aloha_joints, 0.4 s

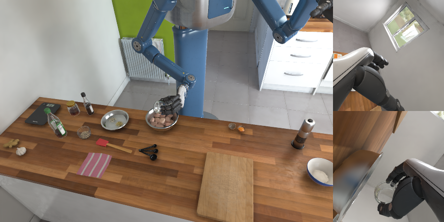R joints -36 18 -18 109 -83 -87 24, 268 -498 140, -20 -98 -9, 98 -20 0, 71, tips 22 20 176, 30 113 178, 6 112 178, -17 106 173, -39 108 155. L joints 38 18 -20 121 30 -70 104, 788 26 698, 37 -91 -17, -89 -40 21, 136, tips 21 15 175, 30 -148 177, 6 -149 178, -18 -150 173, -40 -147 146. Torso joints 751. Camera 1198 -928 1064, -65 32 -68, 50 86 -7
[0.655, 0.311, -0.346, 2.104, 0.523, -1.225, 1.824, 1.00, 0.021, 0.015, 0.175, 0.030, -0.148, 0.177, 0.006, -0.149, 0.178, -0.018, -0.150, 0.173, -0.040, -0.147, 0.146, -0.634, 0.319, -0.306, 1.911, -1.449, -1.516, 0.411, 0.52, 0.022, 0.020, 0.176, 0.030, 0.113, 0.178, 0.006, 0.112, 0.178, -0.017, 0.106, 0.173, -0.039, 0.108, 0.155, 0.751]

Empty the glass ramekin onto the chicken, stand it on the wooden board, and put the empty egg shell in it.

[0.655, 0.311, -0.346, 2.104, 0.523, -1.225, 1.823, 1.00, 0.021, 0.015, 0.175, 0.030, -0.148, 0.177, 0.006, -0.149, 0.178, -0.018, -0.150, 0.173, -0.040, -0.147, 0.146, -0.634, 0.319, -0.306, 1.911, -1.449, -1.517, 0.410, 0.41, 0.022, 0.039, 0.174, 0.030, 0.101, 0.177, 0.006, 0.104, 0.177, -0.017, 0.106, 0.173, -0.039, 0.108, 0.155, 0.751]
